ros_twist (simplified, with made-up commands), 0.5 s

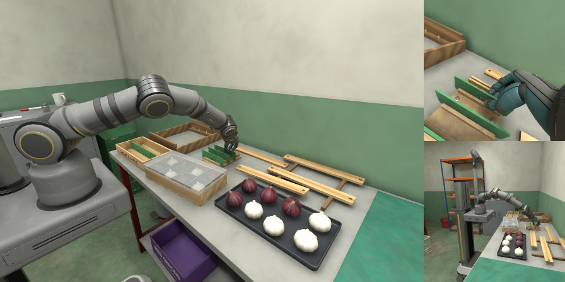R 656 -23 806, -2 42 -91, 100 0 -3, 13, tips 12 27 105, 17 52 105, 3 52 105. Base. Camera 43 -596 1204, 62 69 -38, 73 -68 -4

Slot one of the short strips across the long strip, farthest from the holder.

twist: {linear: {x: 0.000, y: 0.002, z: -0.001}, angular: {x: 0.00, y: 0.00, z: 0.00}}
gripper: {position: 0.000}
thumb: {thumb_x: 0.001, thumb_y: 0.016, thumb_z: 0.001}
index: {index_x: 0.000, index_y: -0.015, index_z: 0.001}
middle: {middle_x: 0.000, middle_y: -0.014, middle_z: 0.000}
cmd_vel: {linear: {x: 0.000, y: 0.000}, angular: {z: 0.000}}
